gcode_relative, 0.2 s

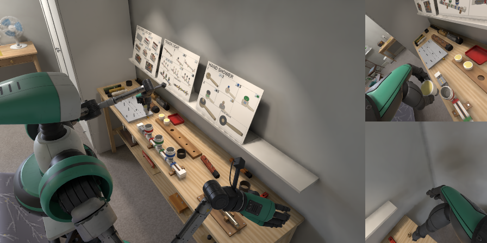R 501 -499 449, 73 25 -64, 34 -94 1, 96, tips 15 -12 123, 21 106 124, 4 106 125, -13 107 122, -28 104 102. L 536 458 280, 1 0 -100, -7 -100 0, 35, tips 15 -22 124, 24 -72 125, 7 -72 125, -10 -43 55, -22 -42 51. Base. Camera 9 -760 1096, 45 68 -58, 84 -54 1

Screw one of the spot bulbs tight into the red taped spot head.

T2 G91 G1 X2.6 Y6.5 Z-24.0 A-0.2 B0.1 C7.9 S20.5
